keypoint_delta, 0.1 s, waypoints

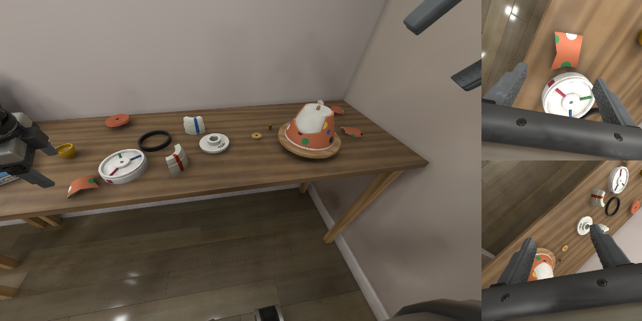R 181 28 169, -48 85 23, -85 -51 11, 71. L -474 295 284, -19 96 20, -40 -26 88, 86. Base. Head -10 44. Camera 432, 0 69 72, 100 0 0

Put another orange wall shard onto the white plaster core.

R500500500 L491526521478500484497498494 B500500500 E500496
